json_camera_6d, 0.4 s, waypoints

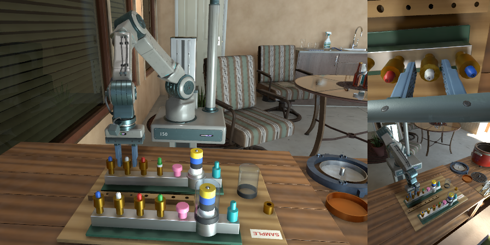R -178 125 857, -1 94 34, -100 -2 2, 36. Base. Camera 1308, 0 -94 -34
{"arm": {"position": [-0.178, 0.125, 0.857], "rotation": [-0.027, 0.339, -0.940, -1.000, -0.015, 0.023], "gripper": 0.036}, "base": [0.000, 0.000, 0.000]}

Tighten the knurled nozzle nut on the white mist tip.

{"arm": {"position": [-0.178, 0.125, 0.856], "rotation": [0.013, 0.337, -0.941, -1.000, -0.003, -0.015], "gripper": 0.017}, "base": [0.000, 0.000, -0.001]}
